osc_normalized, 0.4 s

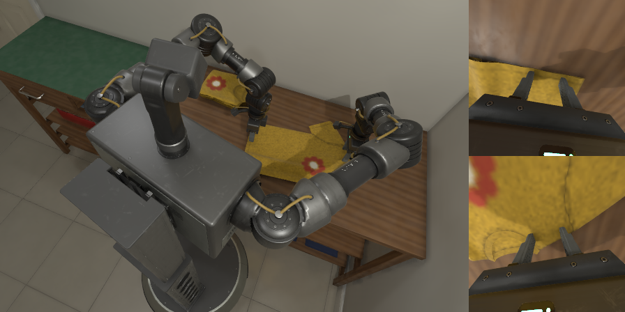R 627 -328 18, 0 0 -100, 93 38 0, 50. L 483 30 14, 0 0 -100, 93 37 0, 50. Base. Camera -163 -285 942, 46 28 -84, 58 -81 4

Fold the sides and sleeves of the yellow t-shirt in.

[0.001, 0.005, -0.023, 0.000, 0.000, 0.000, 0.09, 0.005, -0.002, 0.001, 0.000, 0.000, 0.000, 0.08, 0.000, 0.000, 0.000]
